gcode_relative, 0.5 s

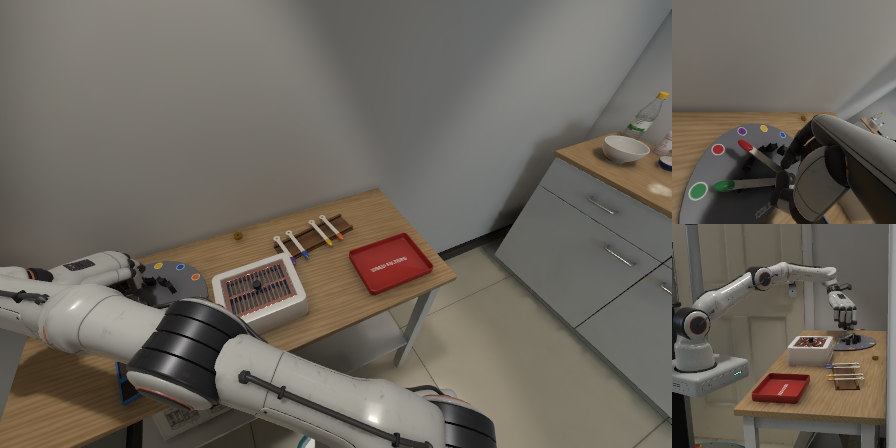R 410 633 54, 2 -8 -100, 85 -52 6, 0, tips 26 52 154, 26 79 157, 9 64 89, -15 60 80, -31 59 72. Base. Camera 22 155 671, 70 -4 -71, -6 -100 0

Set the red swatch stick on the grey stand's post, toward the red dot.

G91 G1 X0.0 Y0.2 Z-2.1 A-0.2 B0.0 C-0.3 S0.0
